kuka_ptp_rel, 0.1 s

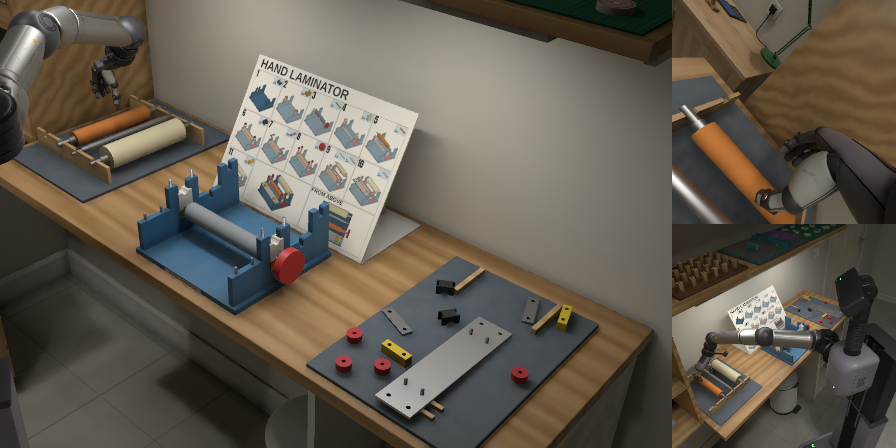R joints 105 13 -46 46 -96 65 89, 624 -372 976, -1 0 -100, 87 50 -1, 50, tips 12 8 104, 18 70 105, 3 71 105, -10 71 102. Torso joints 816. Base. Camera -1223 -296 1779, 80 -28 -54, -31 -95 2

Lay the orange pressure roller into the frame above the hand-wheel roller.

GRIP(49.5)
